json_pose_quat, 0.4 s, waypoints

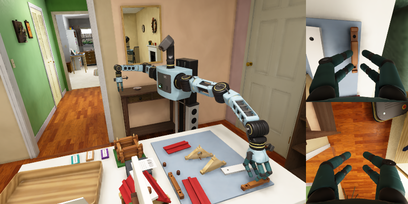R 310 -537 160, 0 0 -100, 26 96 0, 26, tips 18 -21 131, 19 21 131, -19 22 131, -19 -21 131. L 156 831 65, 3 18 -98, 18 97 18, 19, tips 19 18 129, 19 -17 129, -19 -15 129, -19 16 129. Base. Camera 831 1173 674, -43 -83 -36, -88 48 -5
{"right": {"position": [0.310, -0.537, 0.160], "rotation": [0.001, -0.133, -0.991, 0.001], "gripper": 0.026, "thumb": [0.018, -0.021, 0.131], "index": [0.019, 0.021, 0.131], "middle": [-0.019, 0.022, 0.131], "ring": [-0.019, -0.021, 0.131]}, "left": {"position": [0.156, 0.831, 0.065], "rotation": [0.004, 0.091, 0.992, 0.091], "gripper": 0.019, "thumb": [0.019, 0.018, 0.129], "index": [0.019, -0.017, 0.129], "middle": [-0.019, -0.015, 0.129], "ring": [-0.019, 0.016, 0.129]}, "base": [0.000, 0.000, 0.000]}

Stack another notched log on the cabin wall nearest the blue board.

{"right": {"position": [0.310, -0.538, 0.160], "middle": [-0.019, 0.021, 0.131]}, "left": {"gripper": 0.027, "thumb": [0.019, 0.022, 0.131], "index": [0.019, -0.021, 0.131], "middle": [-0.019, -0.021, 0.131], "ring": [-0.019, 0.021, 0.132]}}
